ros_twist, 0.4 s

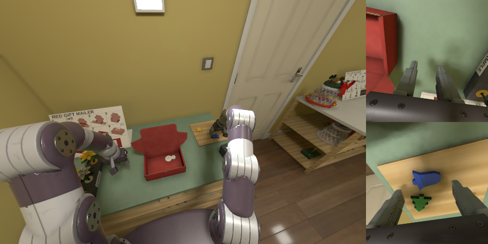R 584 -415 66, 30 0 -96, 1 100 0, 89. L 433 210 126, 15 -4 -99, -1 100 -4, 36. Base. Camera 24 -20 726, 73 -18 -66, -23 -97 0

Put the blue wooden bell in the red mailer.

right_twist: {linear: {x: 0.013, y: -0.001, z: -0.086}, angular: {x: 0.00, y: 0.01, z: 0.04}}
right_gripper: {position: 0.089}
left_twist: {linear: {x: 0.000, y: 0.000, z: 0.000}, angular: {x: 0.00, y: 0.00, z: 0.00}}
left_gripper: {position: 0.036}
cmd_vel: {linear: {x: 0.000, y: 0.000}, angular: {z: 0.000}}
